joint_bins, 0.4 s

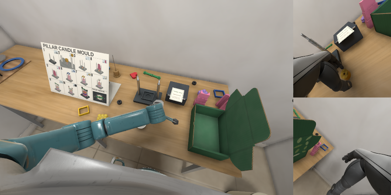R joints 9 53 23 109 57 -87 2, 429 -488 249, 0 0 -100, 100 0 0, 96, tips 15 -12 123, 21 106 124, 4 106 125. L joints 32 11 -63 94 -5 -82 68, 441 23 22, 0 0 -100, -100 -8 0, 29, tips 15 -16 124, 15 -77 125, 6 -43 74. Torso joints 390. Base. Head 12 54. Camera 114 16 617, 58 13 -81, 22 -98 0

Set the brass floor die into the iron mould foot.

128 128 128 128 128 128 128 255 128 128 128 128 128 128 128 128 128 128 128 129 127 128 129 128 75 128 127 128 128 129 128 128 128 128 128 128 128 128 128 128
